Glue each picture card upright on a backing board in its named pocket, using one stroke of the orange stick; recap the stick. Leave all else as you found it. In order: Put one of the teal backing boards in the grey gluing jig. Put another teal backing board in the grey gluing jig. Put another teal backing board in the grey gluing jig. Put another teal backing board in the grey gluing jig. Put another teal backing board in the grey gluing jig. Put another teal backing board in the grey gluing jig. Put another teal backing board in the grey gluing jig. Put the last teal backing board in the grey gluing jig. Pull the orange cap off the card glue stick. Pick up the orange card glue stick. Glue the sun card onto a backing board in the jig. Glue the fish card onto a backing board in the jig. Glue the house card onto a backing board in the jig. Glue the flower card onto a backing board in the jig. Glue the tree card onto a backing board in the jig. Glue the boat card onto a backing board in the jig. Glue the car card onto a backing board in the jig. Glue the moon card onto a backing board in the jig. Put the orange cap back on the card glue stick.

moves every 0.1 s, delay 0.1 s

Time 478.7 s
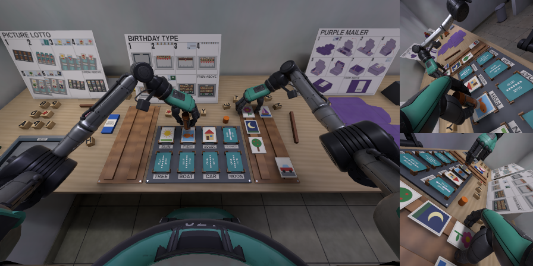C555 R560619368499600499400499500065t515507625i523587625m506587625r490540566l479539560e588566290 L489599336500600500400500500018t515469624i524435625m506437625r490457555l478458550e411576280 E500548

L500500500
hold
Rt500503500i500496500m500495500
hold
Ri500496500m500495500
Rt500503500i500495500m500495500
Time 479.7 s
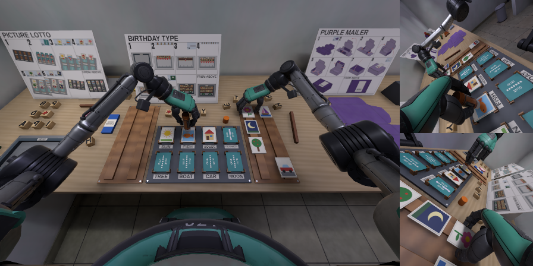C555 R560619368499600499400499500054t515510625i523579626m506579626r490540566l479539560e587566290 L489599336500600500400500500018t515469624i524435625m506437625r490457555l478458550e411576280 E500548

Rt500502500i500499500m500498500
Rt501509499m500495499r500500498l500500498
R500496499r500500497l501500497
R500490499i500498499
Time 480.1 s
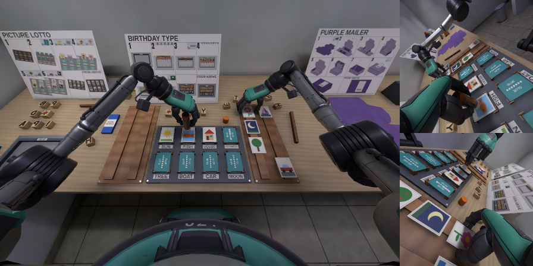C555 R560619368499600499400499500053t515510625i523579626m506578625r490540565l478539559e588566290 L489599336500600500400500500018t515469624i524435625m506437625r490457555l478458550e411576280 E500548

R497483496i500495499m500495499r500500497l501501497
R492478490t500506500r500500497e514500491
R485481479i500496500l500500498
R477489467500500501500r500501497l500500498
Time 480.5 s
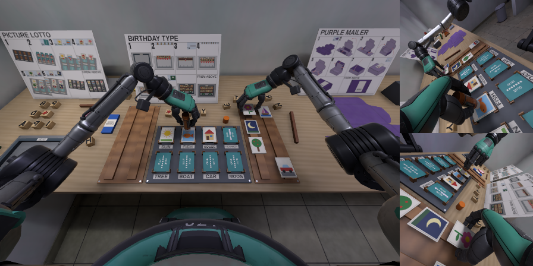C555 R558612366499600500400499500053t515510624i524578625m507578625r490540561l479540555e590566289 L489599336500600500400500500018t515469624i524435625m506437625r490457555l478458550e411576280 E500548

R470497459
R467499456
R467500456r500501499l500501499
R468500456
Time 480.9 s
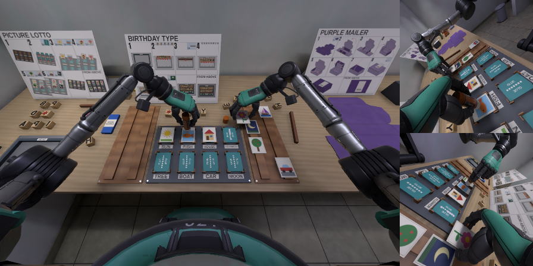C555 R546610350499600500400499500053t515510624i524578625m507577625r490541559l479540554e598573278 L489599336500600500400500500018t515469624i524435625m506437625r490457555l478458550e411576280 E500548

R471501460
R476502468
R484505479
R491506489
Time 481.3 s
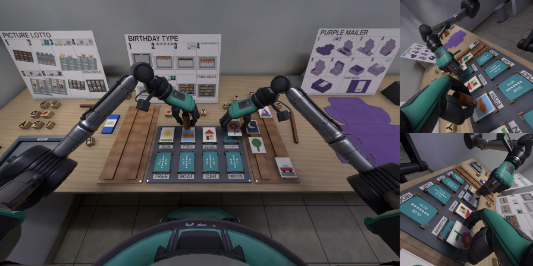C555 R535611336498600500400498500053t515510624i524578625m507577625r490542558l478541553e602577270 L489599336500600500400500500018t515469624i524435625m506437625r490457555l478458550e411576280 E500548

R497505496
hold
hold
R500500500
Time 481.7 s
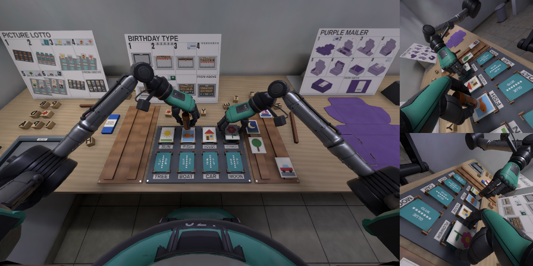C555 R534613334498600499400498500053t515510624i524577625m507577625r490542558l478541553e602578268 L489599336500600500400500500018t515469624i524435625m506437625r490457555l478458550e411576280 E500548

hold
Lt501474490m500512495
hold
hold
R499503500500499500500
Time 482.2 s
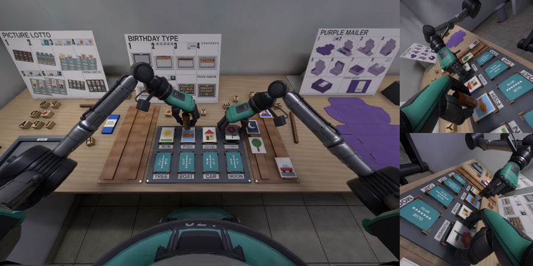C555 R534613334498600499400498500053t515510624i524577625m507577625r490542558l478541553e602578268 L489599336500600500400500500018t514469624i524435625m506437625r490457555l478458550e411576280 E500548

R498508500
R499510500500499500500
R500508500
R500505500
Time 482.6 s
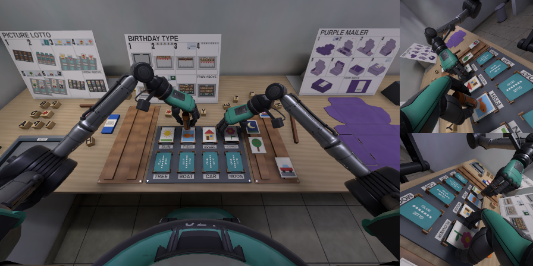C555 R533616334498600499400498498053t515510624i524577625m507577625r490542558l478541553e602579268 L489599336500600500400500500018t514469624i524435625m506437625r490457555l478458550e411576280 E500548

R500504500
hold
hold
hold
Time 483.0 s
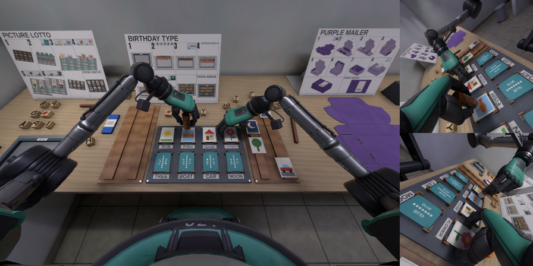C555 R533617334498600499400498499053t515510624i524577625m507577625r490542558l478541553e601579268 L489599336500600500400500500018t514469624i524435625m506437625r490457555l478458550e411576280 E500548

R500500499t500506500i500498500m500497500
R500501499t500502500i500499500m500499500
R500502500t500499500i500501500m500501500
R500501500t500498500i500501500m500501500 Lt503474490
R500496500t500498500i500502500m500502500
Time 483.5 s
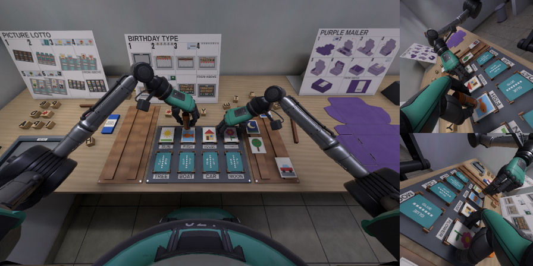C555 R533618334498600499400498499055t515509624i524578625m507578625r490542558l478541553e601579267 L489599336500600500400500500018t514469624i524435625m506437625r490457555l478458550e411576280 E500548

R501491499t500498500i500503500m500503500
R506489500500500498500t500495500i500507500m500507500r500500501l500500501
R513491500500500497500t500497500i500507500m500507500r500500502l500499504
R517495500500500496500t500499500
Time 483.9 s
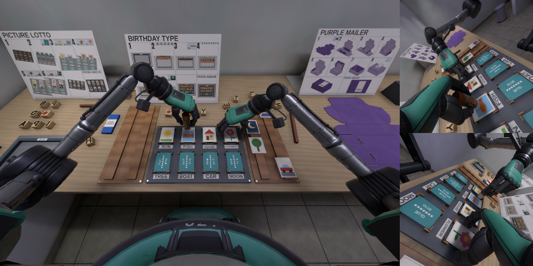C555 R535615334500600499400500499063t515505625i524583626m507583625r490541559l478541553e602578268 L489599336500600500400500500018t514469624i524435625m506437625r490457555l478458550e411576280 E500548

R519498500500501496500t500502500r500500502l500500503
R516501500500501496500r500500502l500500502
R511504500
R506506499r500500502
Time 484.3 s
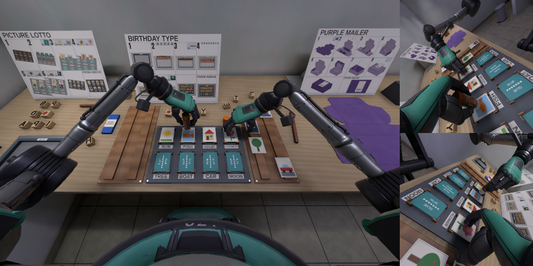C555 R542614334505600500400505499065t515506624i524587625m507586625r490541562l478540557e605576267 L489599336500600500400500500018t514469624i524435625m506437625r490457555l478458550e411576280 E500548

R502505500500500499500r500500502l501500501
hold
Rr500500502
R501503500m499500500l500499501
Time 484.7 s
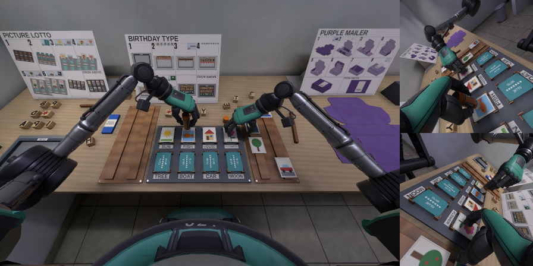C555 R543615334505600500400505499065t515506625i524587625m507587625r490541564l479540559e606576267 L489599336500600500400500500018t514469624i524435625m506437625r490457555l478458550e411576280 E500548

hold
Rr500499501
Lt504474490i497516495m500513494
Rm500500501r500499501
R500500499 L496500496
R501495499 L490500489
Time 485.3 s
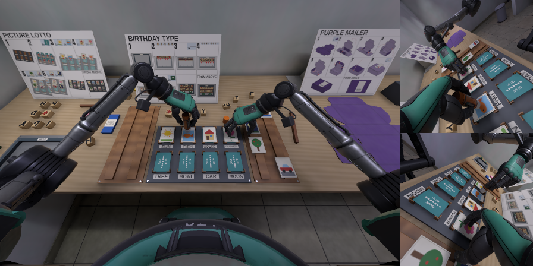C555 R543615334505600500400505499066t515506625i524587625m506587625r490540566l478539559e606576266 L489599336500600500400500500019t515469624i523435625m507437625r490457555l478458550e411576280 E500548

R506489496500500500500 L480500479
R513484490500500501500 L470500469
R522487482500500502500 L464500462
R531493476500500503500 L463501460
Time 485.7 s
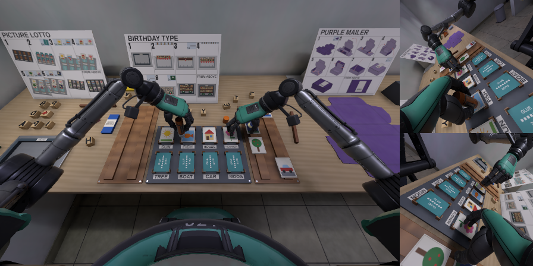C555 R545612332504600500400504499066t515506625i524587625m506587626r490540566l478539559e608574264 L482600328500600500400500499019t516469624i523435625m507437625r490457555l478458550e403576273 E500548

R534499475500500504500 L467503464
R529502479499500503500 L474506472
R519505486499499502500 L483508482
R510506493 L491509492
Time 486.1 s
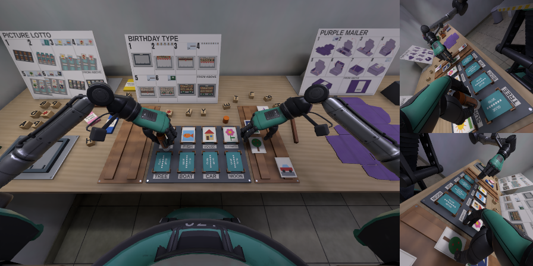C555 R557610323500600500400500499066t515506625i524587625m506587626r490540566l478539559e618568253 L469601315500600501400500499019t516470624i523435625m507437625r490457555l478458550e389571258 E500548

R504505498499500501500 L497507498
hold
R500501500500500500500
hold
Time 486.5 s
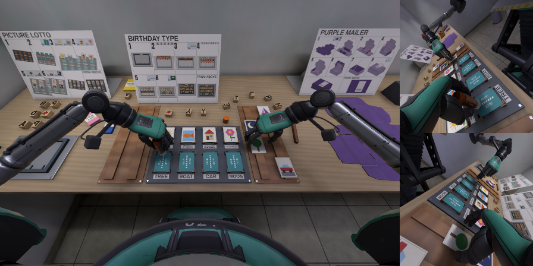C555 R560612321498600499400498499066t515506625i524587625m506587626r490540566l478539559e619567250 L467604312500600500400500499019t516470624i523435625m507437625r490457555l478458550e387570254 E500548

hold
hold
R500506500 L500504500
R500513500500501500500 L500508499
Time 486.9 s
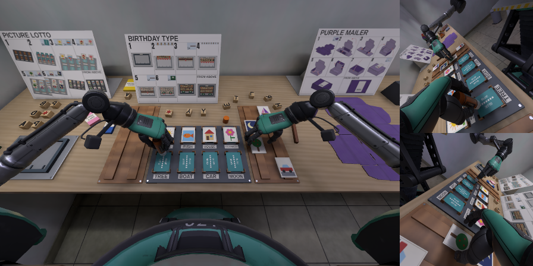C555 R560612321499600499400499499066t515506625i524587625m506587626r490540566l478539559e619567250 L467604313500600500400500499019t516470624i523435625m507437625r490457555l478458550e388570254 E500548

R500516500 L500509499t501474490i498515495m499512495
R500513500 L500507500
R499509500 L500505500
R499506500 L500504500
